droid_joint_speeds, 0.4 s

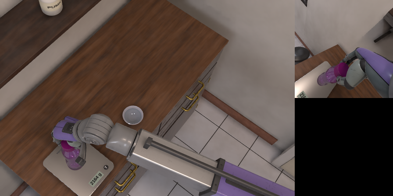R joints -18 99 203 -1 -62 2, 795 252 237, 0 1 -100, 96 28 0, 36, tips 13 18 121, 26 69 123, 7 70 123, -8 28 66, -17 31 57. Torso joints 655. Camera 430 435 1335, 22 -39 -90, -79 -61 7

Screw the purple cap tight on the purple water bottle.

[-0.14, -0.03, 0.016, -0.65, -0.20, 1.14, 0.78, 0.000, 0.000, 0.000, 0.000, 0.000, 0.000, 0.000, 0.000, 0.000, 0.000, 0.002, -0.005, 0.000, 0.000, 0.000, 0.000]
